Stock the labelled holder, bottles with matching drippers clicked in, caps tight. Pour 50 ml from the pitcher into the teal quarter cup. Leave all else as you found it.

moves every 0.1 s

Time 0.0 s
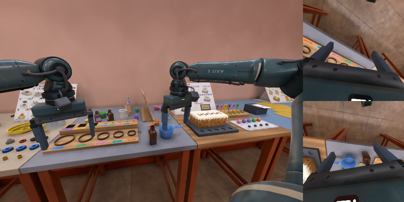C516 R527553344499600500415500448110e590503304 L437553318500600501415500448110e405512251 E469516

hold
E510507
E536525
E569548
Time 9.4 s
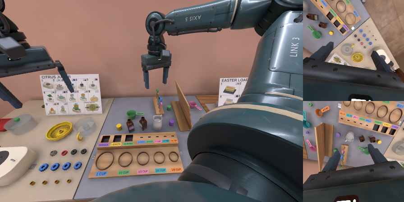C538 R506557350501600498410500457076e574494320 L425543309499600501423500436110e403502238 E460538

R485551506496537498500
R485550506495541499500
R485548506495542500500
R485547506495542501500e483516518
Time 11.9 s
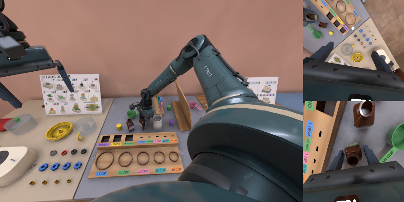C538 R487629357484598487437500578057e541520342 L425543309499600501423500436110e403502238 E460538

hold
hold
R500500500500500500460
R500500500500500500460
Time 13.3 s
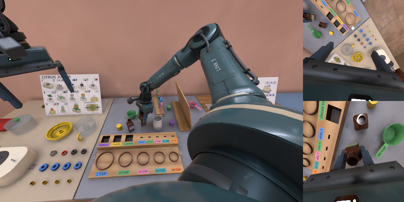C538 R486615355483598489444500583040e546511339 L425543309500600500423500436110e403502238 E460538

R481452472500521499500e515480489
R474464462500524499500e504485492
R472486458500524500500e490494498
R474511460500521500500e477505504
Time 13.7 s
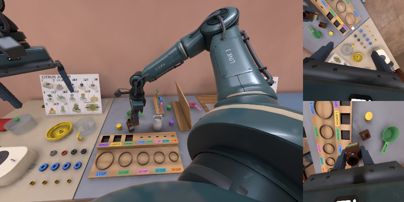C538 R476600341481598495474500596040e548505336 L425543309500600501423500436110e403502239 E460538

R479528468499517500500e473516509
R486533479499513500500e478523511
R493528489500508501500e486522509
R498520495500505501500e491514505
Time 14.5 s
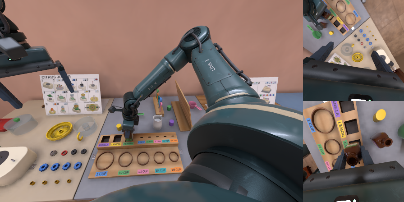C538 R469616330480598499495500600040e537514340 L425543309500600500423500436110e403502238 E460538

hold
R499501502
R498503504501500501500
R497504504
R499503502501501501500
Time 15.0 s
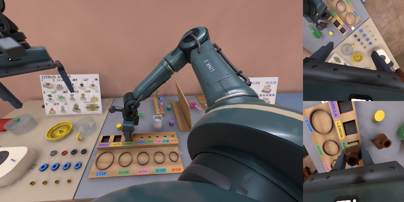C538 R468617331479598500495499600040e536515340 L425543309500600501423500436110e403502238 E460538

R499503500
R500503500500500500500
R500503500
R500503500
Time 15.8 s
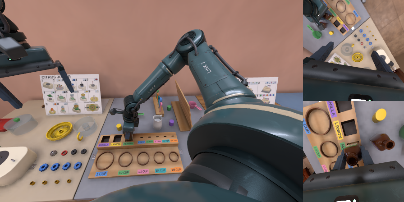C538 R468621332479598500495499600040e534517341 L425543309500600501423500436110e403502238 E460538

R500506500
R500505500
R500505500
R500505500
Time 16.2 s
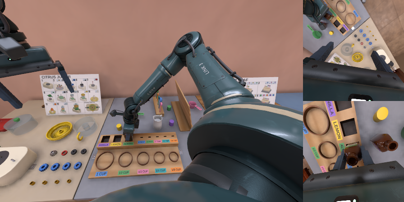C538 R468623332479598500495499600040e533518341 L425543309499600501423500436110e403502238 E460538

R501505500
R501503500
R501502500
hold
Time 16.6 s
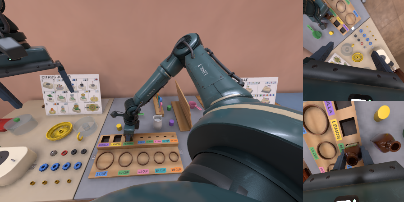C538 R468625332479598500495499600040e532519341 L425543309500600501423500436110e403502238 E460538

R501500500500500500500
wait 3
R501501500 L500501500
R501502500 L500502500
R501503500e501503500 L500503500e500503500
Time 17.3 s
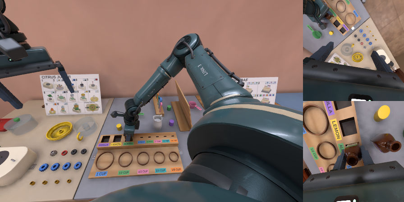C538 R468625332478598500495499600040e532519341 L425544310500600501423500436110e403503239 E460538

Le501503500
R500500500500500500500e500499500 L500499500e500499500
Re497498500
hold
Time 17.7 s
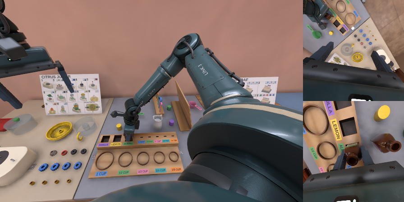C538 R468625332478598500495499600040e532519341 L425544309499600501423500436110e402502238 E460538

hold
L500500501
R500500500500500500511
hold
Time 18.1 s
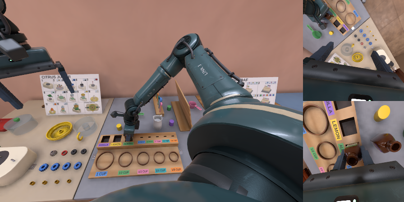C538 R468625332478598500495499600040e532519341 L425544310500600501423500436110e403503239 E460538

hold
hold
R500498500
R501490500
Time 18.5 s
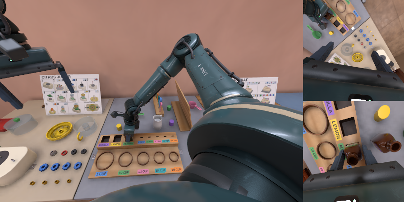C538 R468625332479598500495499600051e532519341 L425544310500600501423500436110e403503239 E460538

R502479500
R504465501
R510455498500500499484
R525452489500500495500
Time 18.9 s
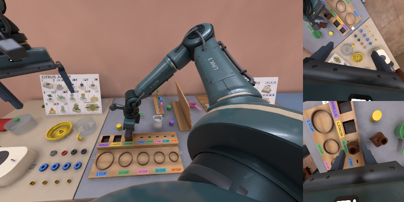C538 R471611331479598500495499600045e540511339 L425544310500600500423500436110e403503238 E460538

R540456479500500491500
R549462474500500489500
R549467474500500488500e536483484
R542472477500500490500
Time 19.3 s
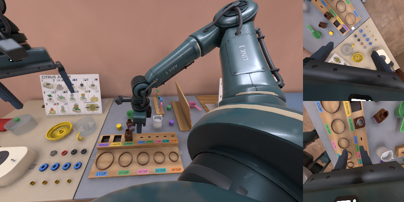C538 R489594321492600500495499600035e556501332 L425544310500600501423500436110e402503239 E460538

R533478482500500492500
R523484488
R514490493500500497500
R507496497
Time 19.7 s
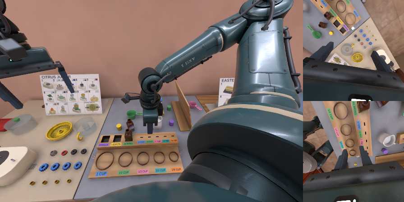C538 R499586315499600501495499600035e566499328 L425544310500600501423500436110e402503239 E460538

hold
hold
hold
hold
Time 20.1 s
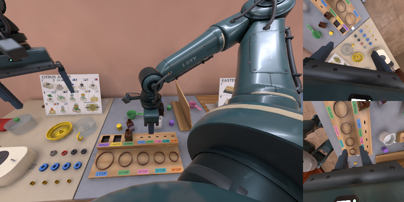C538 R500586315500600500495500600035e566498328 L425544310500600501423500436110e403503239 E460538

R501499502
R504499506501499499500
R507499510503499498500e502494495
R510498513504499497500e503491492
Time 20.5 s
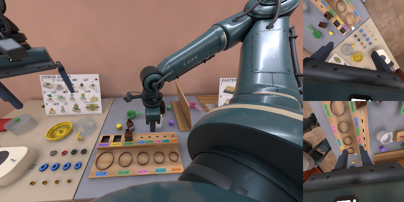C538 R502586318501600503494497600035e567498327 L425544310499600501423500436110e403503238 E460538

R512497515505500497500e505490490
R515496518505499497500e508490489
R519494521506499496500e510489487
R522492524507500495500e511489485
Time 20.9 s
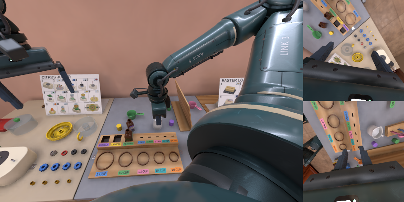C538 R509584326506599511493489599035e570494322 L425544310500600501423500436110e403503239 E460538

R526491525507500495500e513489482
R529490526507500495500e515488479
R533488526507500494500e516489477
R537487525507501493500e517490475
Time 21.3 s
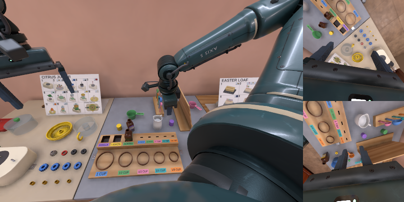C538 R522579337514597521492480598035e577489314 L425544310500600501423500436110e403503239 E460538

R541486523506502494500e519491473
R544485521506502494500e521493471
R547486518505503494500e522496469
R550488514504503494500e522500468
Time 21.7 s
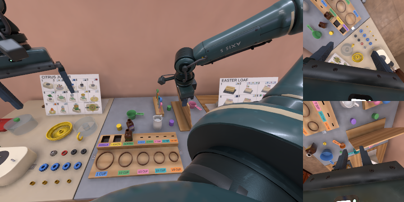C538 R542573345522594527494474596035e586487301 L425544310500600500423500436110e402503239 E460538

R551489510502504495500e524503467
R552492505501504496500e524506467
R551496500500504497500e524510467
R549500495498504499500e524513467
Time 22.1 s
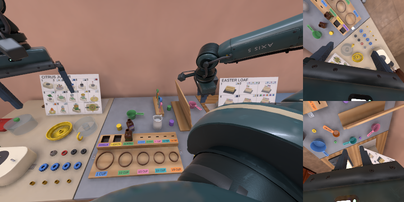C538 R563571347527593526498473596035e597490287 L425544310500600501423500436110e403503239 E460538

R547505491497504500500e523517468
R544510488496503501500e522520470
R539514484495502502500e521524471
R533518482495501503500e519526473
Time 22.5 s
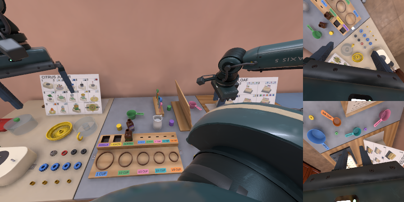C538 R581576341525595519502480598035e607499274 L425544310500600501423500436110e403503238 E460538

R527522481495501504500e517527476
R522524480494500505500e515528478
R517526480494499506500e512529481
R511527482494499506500e511529484
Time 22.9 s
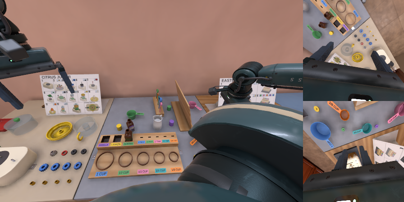C538 R589587333517598511503488599035e613511264 L425544310500600501423500436110e402503239 E460538

R507526483494498506500e509528486
R503525484495497506500e507527488
R500523485495497506500e506525490
R497521486496497506500e504522491
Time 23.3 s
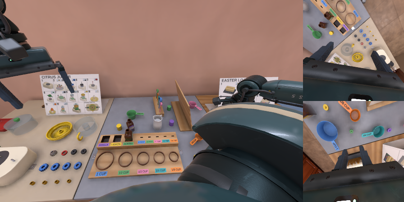C538 R590598326507600504499496600035e617523258 L425544310500600501423500436110e403503239 E460538

R497518489496497505500e504519492
R496515491497498505500e502516495
R496512493498498504500e501513497
R497509495499498503500e500510498
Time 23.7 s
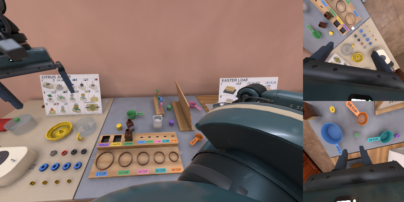C538 R589604323501600501496499600035e618530256 L425544310500600501423500436110e403503239 E460538

R498505497499499501500e501505498
R499502499
hold
hold
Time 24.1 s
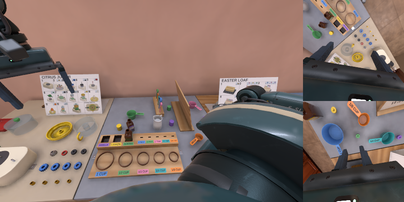C538 R588605322500600500495500600035e618531255 L425544310499600501423500436110e403503239 E460538

R500506502
R500514504
R500524506500500501500 L500500500
R500532508e503510515
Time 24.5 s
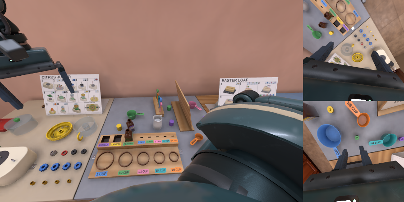C538 R588613324500600500495500600035e618532259 L425544310500600501423500436110e402503238 E460538

R500533509e503512517
R500530509e502510518
R500522506e501506514
R500514504e501505507
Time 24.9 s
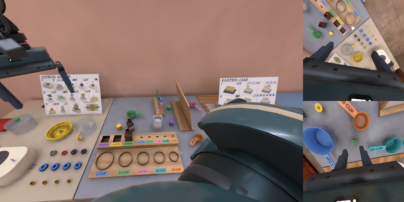C538 R588624327500600500495500600035e619536266 L425544309500600501423500436110e402503238 E460538

R500506502e500501505
Re500499502
hold
hold
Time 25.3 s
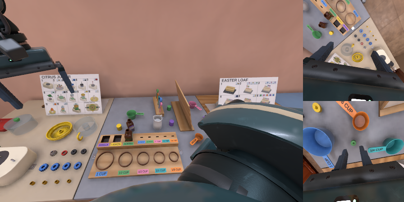C538 R588625328500600500495500600035e619537267 L425544309500600501423500436110e403503238 E460538

R499507500
R497515500
R497522500e500507511
R498525500e500510511
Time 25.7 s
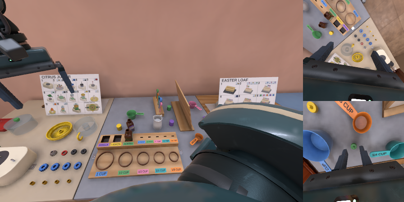C538 R587632328500600500495500600035e619538270 L425544309500600501423500436110e403503238 E460538

R499521500
R500515500
R500507500
R500502500
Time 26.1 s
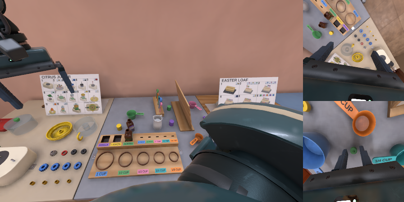C538 R587637328500600500495500600035e619540273 L425544310500600501423500436110e403503238 E460538

hold
hold
R500500500500500500466
hold
hold
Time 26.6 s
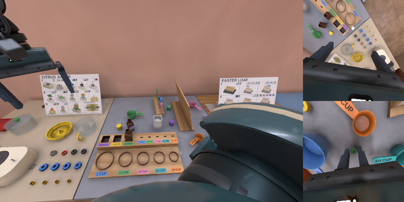C538 R587637328500600500495500600020e619540273 L425544309500600501423500436110e402503238 E460538

hold
hold
hold
R500495500
R500487500
